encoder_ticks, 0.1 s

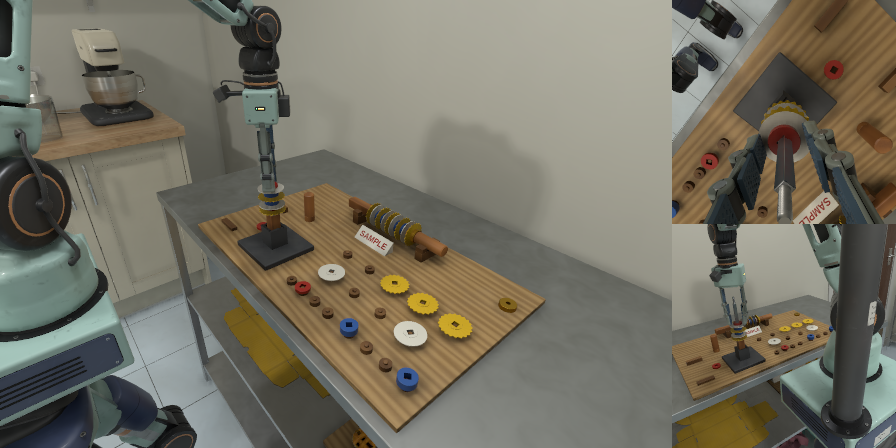R joints -45 18 -33 110 11 55 41, 444 121 190, 0 -1 -100, 56 83 -1, 41. Torso joints 393. Base. Camera 92 -548 510, 54 68 -50, 79 -62 1
1536,2250,1668,3303,2177,2679,2509,41,393,0,0,2048

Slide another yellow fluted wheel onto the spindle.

1537,2249,1667,3300,2176,2684,2509,41,393,0,0,2048
